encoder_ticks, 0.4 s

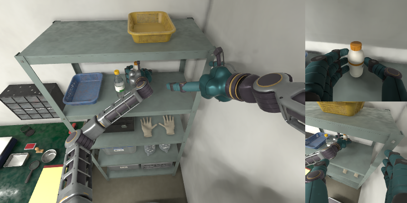R joints 14 -26 9 135 38 17 23, 587 -232 1707, 83 25 -50, 32 -94 7, 202, tips 0 -119 232, 37 116 235, 0 116 235, -37 116 235. L joints 30 101 94 99 4 -83 -27, 998 44 1476, 95 14 -29, 15 -99 1, 55, tips 0 42 231, 37 -38 234, 0 -41 235, -37 -38 234. Torso joints 421. Camera 58 -6 2124, 69 -5 -72, -7 -100 0
2206,1751,2149,3588,2484,2245,2310,202,0,-119,232,37,116,235,0,116,235,-37,116,235,2389,3195,3118,3172,2090,1103,1740,55,0,42,231,37,-38,234,0,-41,235,-37,-38,234,421

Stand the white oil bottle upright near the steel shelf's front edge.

2209,1750,2153,3588,2482,2244,2313,202,0,-119,232,37,116,235,0,116,235,-37,116,235,2485,3198,3114,3347,2180,1163,1671,40,0,25,226,37,-29,232,0,-29,232,-37,-30,232,420
